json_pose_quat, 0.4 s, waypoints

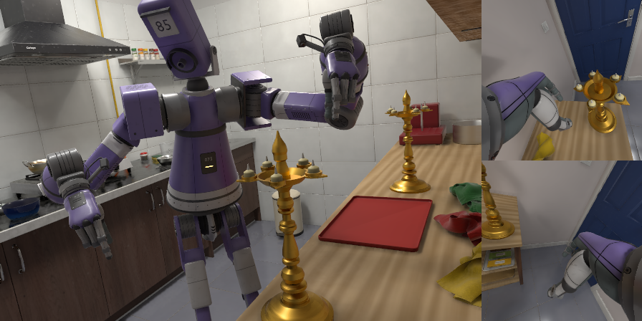R 381 -330 193, 0 26 -97, 100 0 0, 52, tips 15 1 125, 15 93 126, 6 43 74, -10 40 66. L 530 181 426, -6 -18 -98, -95 32 0, 28, tips 15 -17 124, 15 -76 125, 6 -43 74, -10 -40 65. Base. Camera 1231 -257 505, -94 29 -19, 32 94 -12
{"right": {"position": [0.381, -0.330, 0.193], "rotation": [0.092, -0.700, -0.702, -0.091], "gripper": 0.052, "thumb": [0.015, 0.001, 0.125], "index": [0.015, 0.093, 0.126], "middle": [0.006, 0.043, 0.074], "ring": [-0.010, 0.040, 0.066]}, "left": {"position": [0.530, 0.181, 0.426], "rotation": [0.076, 0.581, -0.808, 0.055], "gripper": 0.028, "thumb": [0.015, -0.017, 0.124], "index": [0.015, -0.076, 0.125], "middle": [0.006, -0.043, 0.074], "ring": [-0.010, -0.040, 0.065]}, "base": [0.000, 0.000, 0.000]}

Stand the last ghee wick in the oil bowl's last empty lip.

{"right": {"position": [0.381, -0.331, 0.193], "index": [0.015, 0.092, 0.126], "middle": [0.006, 0.044, 0.074]}, "left": {"position": [0.531, 0.203, 0.435], "rotation": [0.083, 0.595, -0.797, 0.061], "index": [0.015, -0.077, 0.125]}}
